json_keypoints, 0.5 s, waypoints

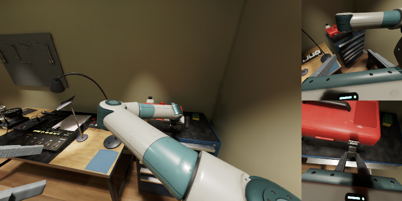R 548 -559 1006, 39 -42 -82, -73 -68 0, 34. L 426 82 1257, 14 -83 -54, -98 -19 3, 128. Camera 130 -52 1506, 74 -54 -40, -58 -81 0
{"right": {"points": [501.2, -509.6, 1105.0, 567.5, -541.2, 1006.3, 527.9, -577.8, 1006.1]}, "left": {"points": [409.0, 181.1, 1322.3, 353.6, 67.8, 1259.4, 498.9, 95.5, 1255.6]}}

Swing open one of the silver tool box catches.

{"right": {"points": [500.1, -508.9, 1067.7, 564.2, -540.8, 968.2, 527.5, -574.6, 967.9]}, "left": {"points": [409.5, 180.6, 1322.3, 354.2, 67.3, 1259.2, 499.5, 95.0, 1255.6]}}
